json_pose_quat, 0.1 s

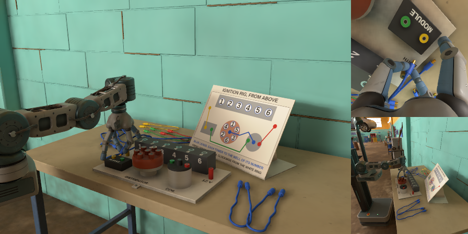R 532 26 36, 3 0 -100, -15 99 -1, 9, tips 0 -13 156, 98 0 155, 0 15 157, -106 0 152. Base. Camera -135 -1112 529, 62 74 -27, 76 -65 -2
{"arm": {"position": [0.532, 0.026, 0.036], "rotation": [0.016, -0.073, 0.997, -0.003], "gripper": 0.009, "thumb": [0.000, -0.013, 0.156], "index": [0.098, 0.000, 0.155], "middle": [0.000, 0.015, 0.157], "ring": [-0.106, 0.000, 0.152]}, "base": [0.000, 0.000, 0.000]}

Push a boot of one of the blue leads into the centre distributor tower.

{"arm": {"position": [0.533, 0.026, 0.035], "rotation": [0.016, -0.073, 0.997, -0.002], "gripper": 0.000, "thumb": [0.000, 0.005, 0.145], "middle": [0.000, -0.013, 0.138], "ring": [-0.101, 0.000, 0.155]}}
